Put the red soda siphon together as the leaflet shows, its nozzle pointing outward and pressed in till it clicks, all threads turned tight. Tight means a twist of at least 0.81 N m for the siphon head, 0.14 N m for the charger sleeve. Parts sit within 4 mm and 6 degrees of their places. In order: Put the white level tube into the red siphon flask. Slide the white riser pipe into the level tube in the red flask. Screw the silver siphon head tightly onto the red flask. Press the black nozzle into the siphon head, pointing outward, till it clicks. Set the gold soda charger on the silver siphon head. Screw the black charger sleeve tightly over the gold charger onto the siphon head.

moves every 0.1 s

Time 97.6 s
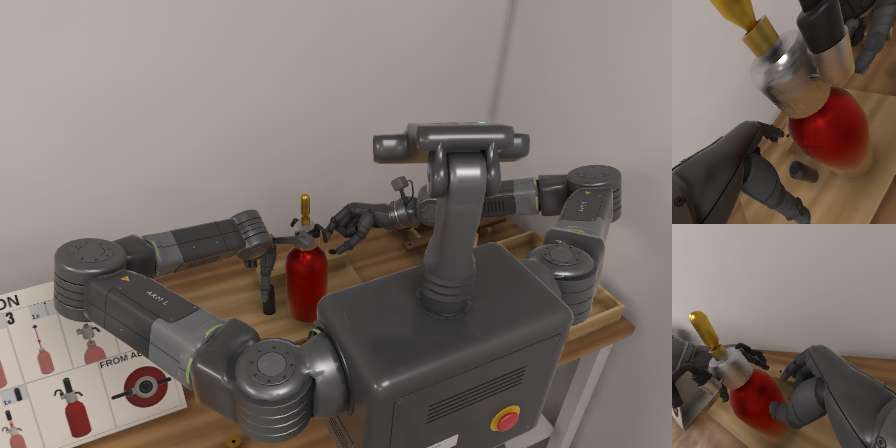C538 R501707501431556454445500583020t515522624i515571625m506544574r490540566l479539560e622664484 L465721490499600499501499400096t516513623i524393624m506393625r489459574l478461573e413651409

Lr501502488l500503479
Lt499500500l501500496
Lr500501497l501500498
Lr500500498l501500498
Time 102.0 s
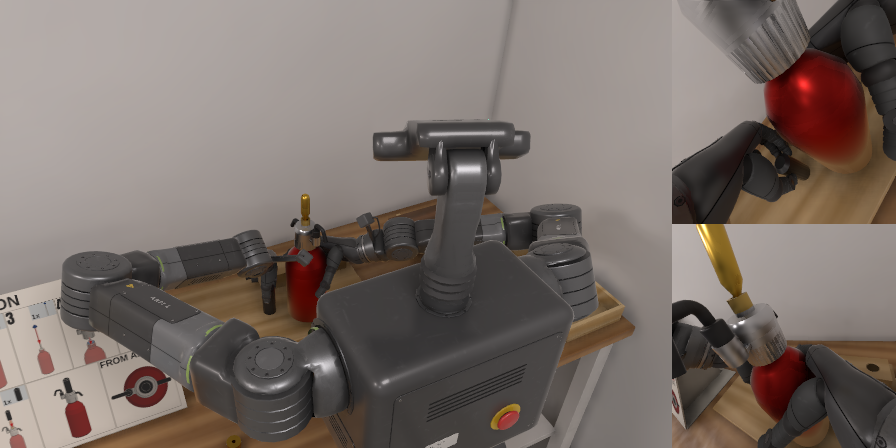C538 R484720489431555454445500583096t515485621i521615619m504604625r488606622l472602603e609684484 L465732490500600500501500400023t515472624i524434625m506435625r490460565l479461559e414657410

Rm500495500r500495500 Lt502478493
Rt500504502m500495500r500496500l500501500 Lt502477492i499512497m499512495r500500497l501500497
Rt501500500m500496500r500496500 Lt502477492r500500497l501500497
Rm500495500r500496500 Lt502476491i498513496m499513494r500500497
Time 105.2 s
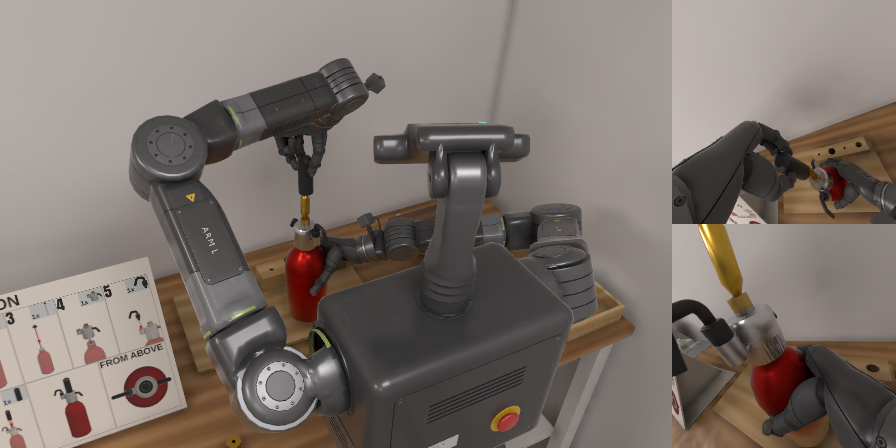C538 R484720489430555454445500583087t514499625i521605622m504598626r488600622l472599605e609685485 L487654492499600498568499427020t515470624i525435625m506436625r490457556l478458550e444608422

hold
L498504499502500500500
L497509499503500500500
L497514498
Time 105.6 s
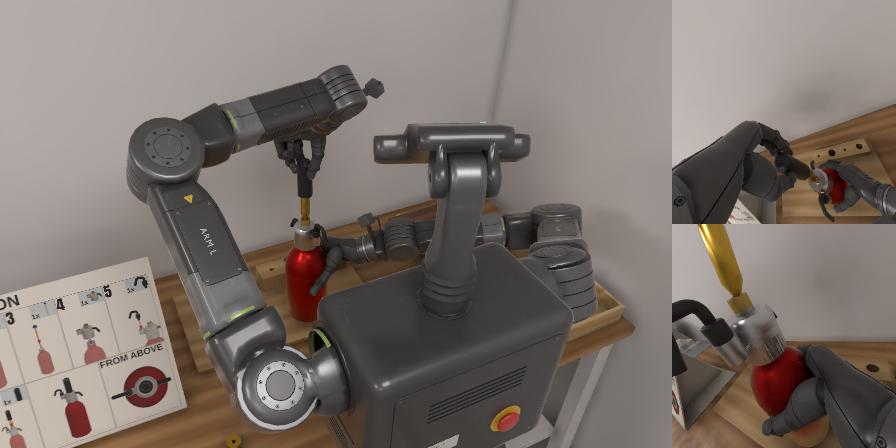C538 R484720489430555454445500583087t514499625i521605622m504598626r488600622l472599605e609685485 L486656492499600500568501427020t515470624i525435625m506436625r490457556l478458550e443609422

Rt501528502i500491503 L498517496
L499521495
L499524495
L499524496
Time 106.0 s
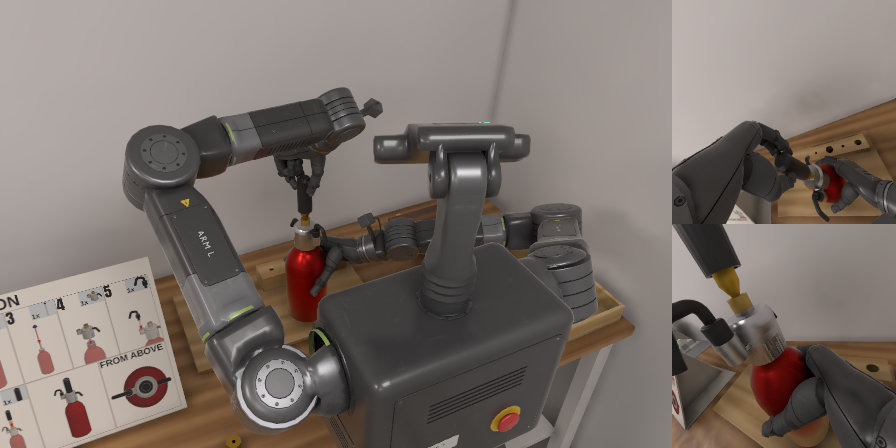C538 R484720489430555454445500583090t514497625i521606622m504598626r488600622l472599605e609685485 L486666491499600500568501426020t515470624i525435625m506436625r490457556l478458550e441613423

L499522497e497507503
L499513498
hold
hold
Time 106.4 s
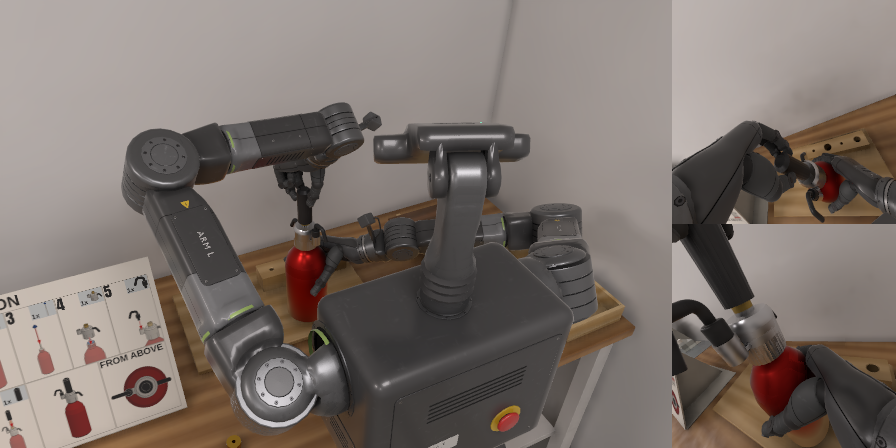C538 R484720489430555454445500583090t514497625i521606622m504598626r488600622l472599605e609685485 L486670491499600500568501426020t515470624i525435625m506436625r490457556l478458550e441615424

Lt505469487i496518494
hold
Lt504474490i497514495m500513494
Ri499491503r500493501 Lt502478492i498513496m500511496
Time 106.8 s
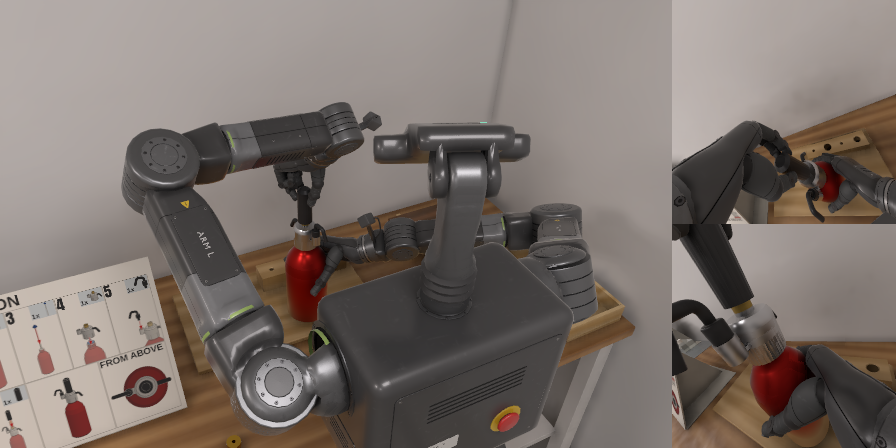C538 R484720489430555454445500583090t514497625i521606622m504598626r488600622l472599605e609685485 L486670491499600500568501426020t517470624i523434625m506436625r490457556l478458550e441615424

L499499498500510500500t501481493i498511496m500509496
L500500498500529500500t500483495i498510497m500508497
L499500498500543500500t500485495m501507497
L498499498500548500500t500485496i499509498
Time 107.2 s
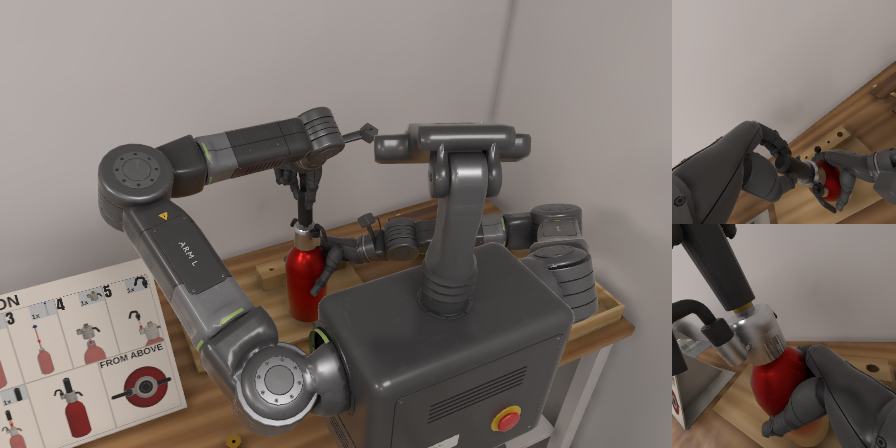C538 R484720489430555454445499583090t514497625i521607622m504598626r487600622l472599605e609685485 L486671491498600500531501405021t516471624i523434625m506435625r490457556l478458550e432618420

L500498499500550500500t500486496m500507498
L501498498499549500500i499508498m500507498
L500499498499549500500
L500500498500549500500t500488497i499507498m500506498
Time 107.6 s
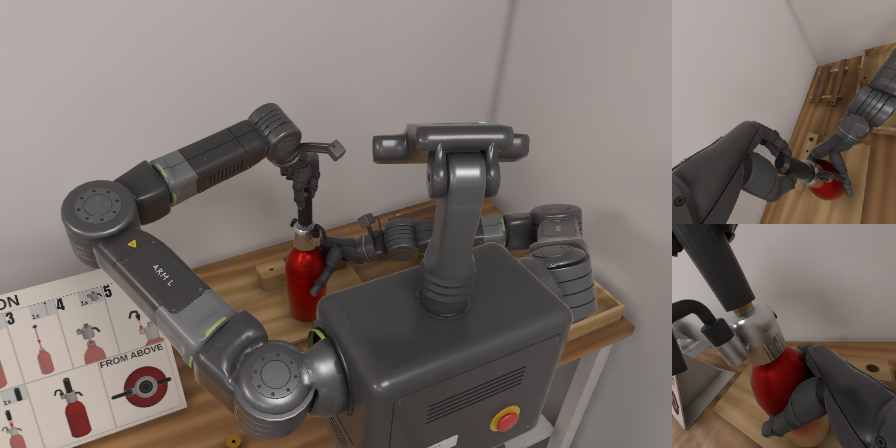C538 R484720489430555454445499583090t514497625i521607622m504598626r487600622l472599605e609685484 L486671491499600500472500404022t515471624i523434625m506435626r490457556l478458550e421629414

L500500499500549500500t500487496m500507497
L500500499500550500500t500488497m500506498
L500500498500550501500t500491498i500505498m500504498
Rt502529502i500491503r500492501 L500500498500549501500t500490497m500505498
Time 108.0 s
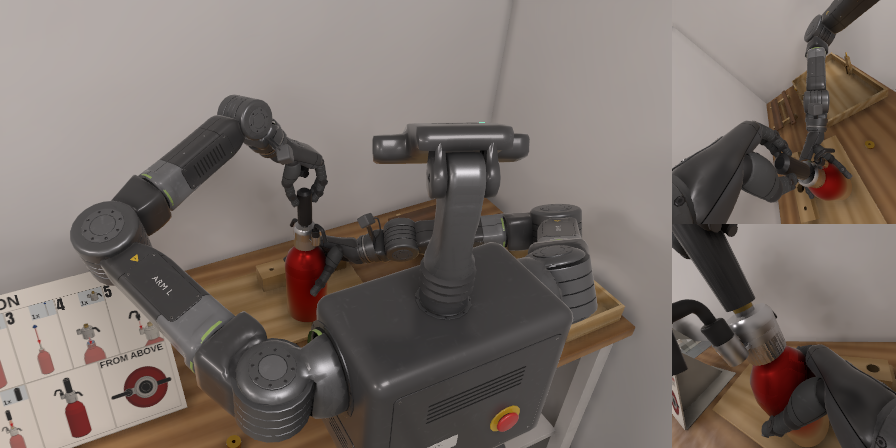C538 R484720489430555454445499583090t514497625i521607622m504598626r487600622l472599605e609685484 L486671491499600501413499451022t515472624i523435625m506435625r490457556l478458550e421641418

L500500498499549501500t500491498m500504499
L500500498499550501500m500504499
L500500498500550501500t500490498
L500500498500550501500t500488497i499505499m500505498
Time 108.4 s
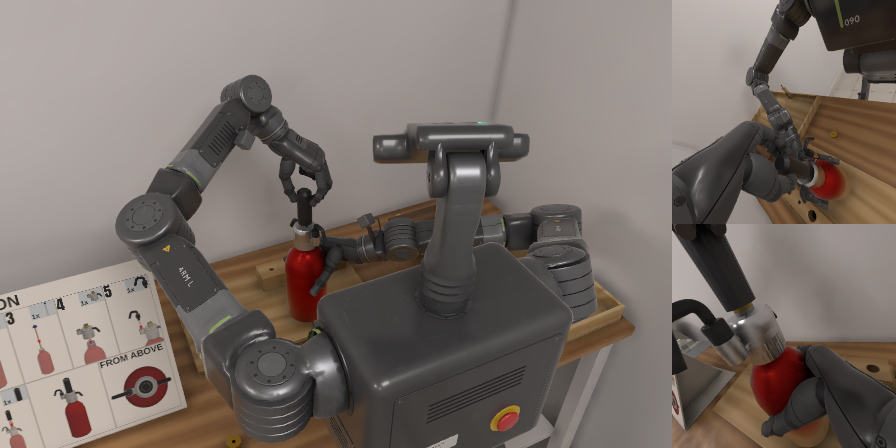C538 R484720489430555454445499583090t515497625i521607622m504598626r487599622l472599605e609685484 L486671491499600501402499519022t515472624i524435624m506435625r490457556l478458550e433646430

L500500498499540500500t501487497i499506499m500506498
L500500498499522500500t501486496
L499500498500507501500
hold
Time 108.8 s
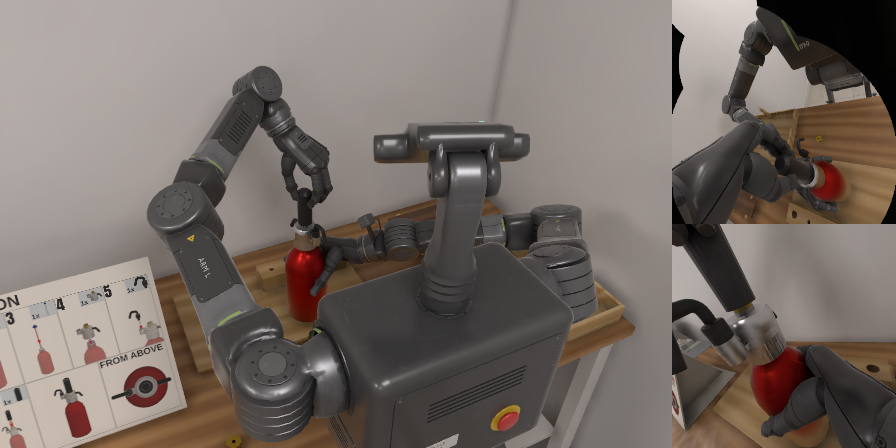C538 R484720489430555454445499583090t515497625i521607622m504598626r487599622l472599605e609685484 L486671491500600500411499547022t515473624i523436625m506436625r490457556l478458550e443645437

Rt500528502
Lt500488497i499504499m500504499
L499500498t500495499i500502499m500501499e497494497
L499500497501496501500t500501500i500499500m500499500e493493496
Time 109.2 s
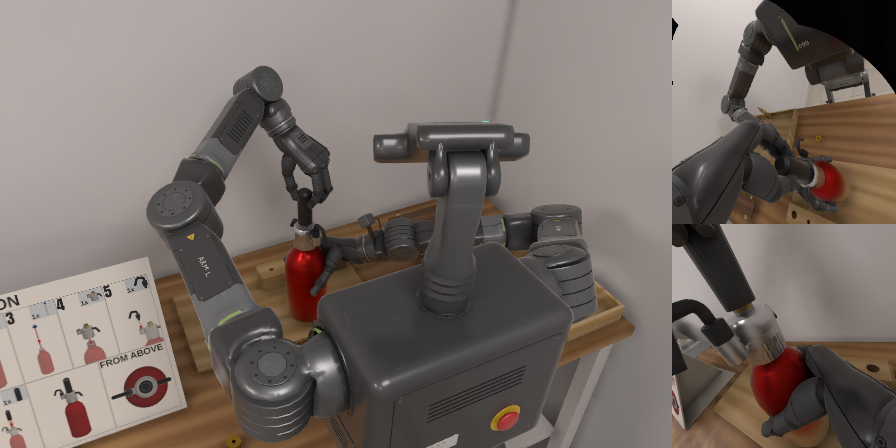C538 R484720489430555454445499583090t514497625i521607622m504598626r487599622l472599605e609685484 L486671491499600500411499546023t515474624i523435625m506436625r490457556l478458550e443644436

L498500498501479501500t500501500e476494485
L498500498501460500500t500501500i500498500m500498500
L498499498501448499500t501501500i500497500m500497500
L498499498501444499500t501503500i500497500m500497500
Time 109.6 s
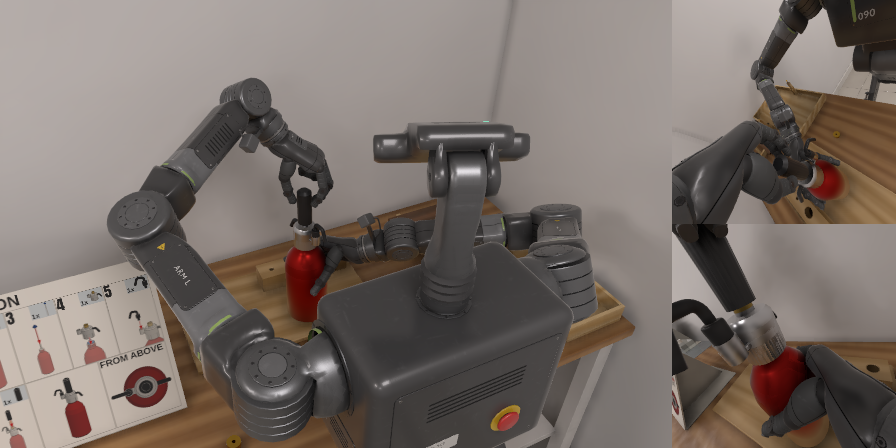C538 R484720489430555454445499583090t514497625i521607622m504598626r487599622l472599605e609685484 L486671490498600500400498493028t515476625i523433625m506433625r490457556l478458550e430643428

L499499498501444499500
Ri500492503m499483500r501491502 L500498499502444499500t500501500
L501498499502446499500
L500498499501449499500e492470481
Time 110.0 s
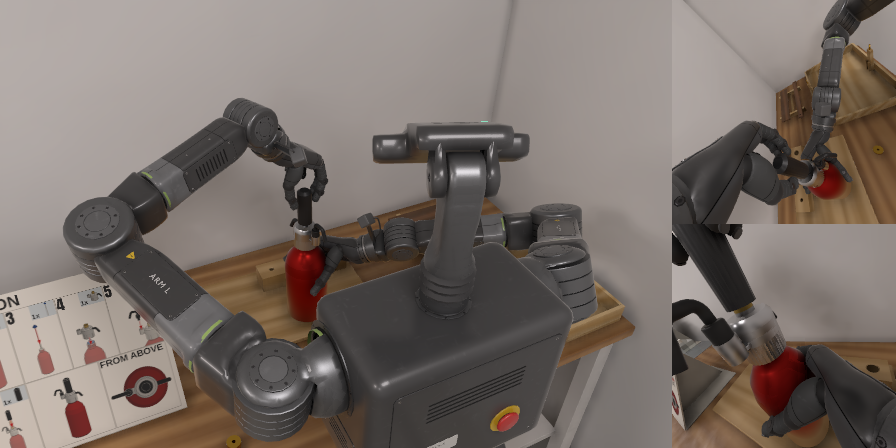C538 R484720489430555454445499583091t514497625i521608622m504598626r487599623l472599605e609685485 L486671491498600501427499431031t515478625i523431625m506431625r490457556l478458550e420638416

Rt501527502i500491503r500493501 L500499498501450499500m500499500r500501502l500501501
L500499499501450499500
L501499499501449499500l500501501
L500499499501447499500r500501502l501500501
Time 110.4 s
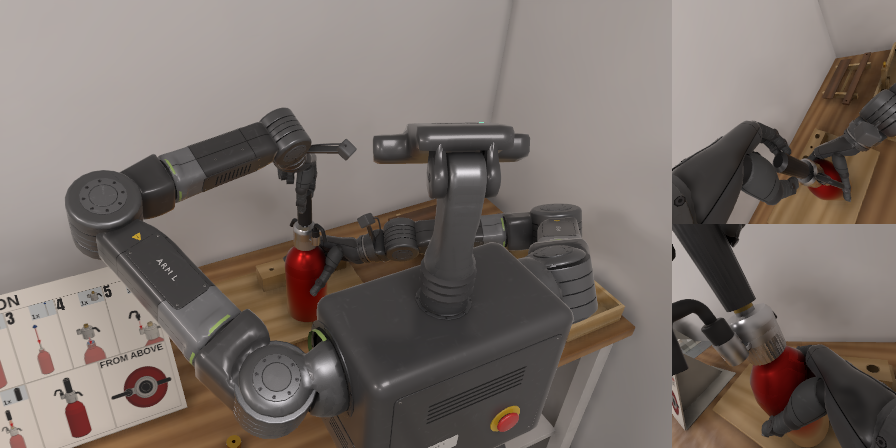C538 R484720489430555454445499583090t514498625i521608622m504598626r487600623l472599605e609685485 L486671490499600500498500400032t515477625i523431625m506430625r490458558l478459552e423625414

L501498499501445499500l501500501e535472517
L500498499501445500500r500500501l501500501
L500498499501444500500l500500501
L500499499500445500500e549483522
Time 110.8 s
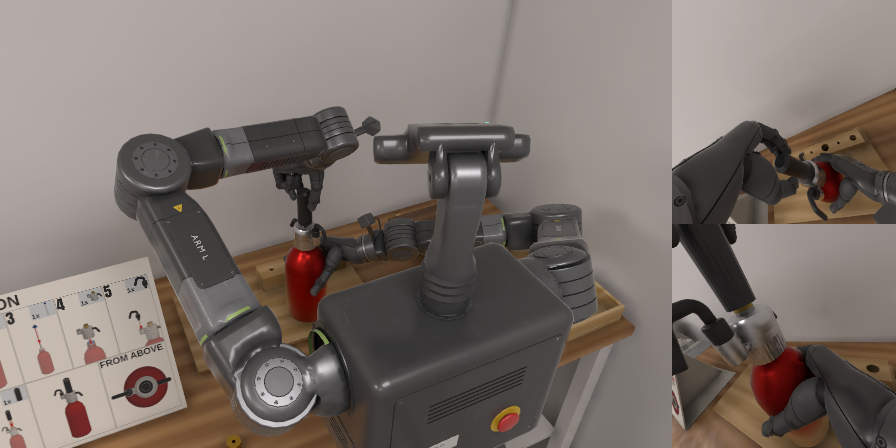C538 R484720489430555454445499583090t514498625i521608622m504598626r487600623l472599605e609685485 L486671490499600501562502421032t515477625i523431625m506430625r490458559l478459553e438616423

L500500499500445499500i500499501r500501503l500500502
L500499499501445499500r500501505e548493519
L500500498500457500500l501502503
L500498498500478500500m500499500r500501503l501502503e521497506
